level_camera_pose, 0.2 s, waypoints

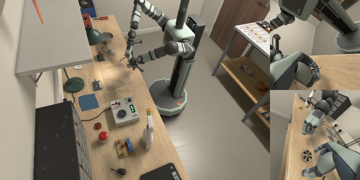R -19 1052 1181, 13 99 -7, -45 0 -89, 41, tips 13 3 105, 13 76 105, 5 37 63, -8 34 56. L 14 1069 1071, -22 97 8, -33 0 -94, 0, tips 14 -32 91, 16 -44 92, 5 -38 53, -9 -36 47. Base. Camera 1115, 2 79 62, 100 -2 0
R495763545513599493455500411041t500500500i500500500m500500500r500500500 L504767518478597508467500406000t500500500i500500500m500500500r500500500 B500500500

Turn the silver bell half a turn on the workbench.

R495764543508599493433500426041i499500500m500500501 L502768513501600500455500411000t501493496i502508495
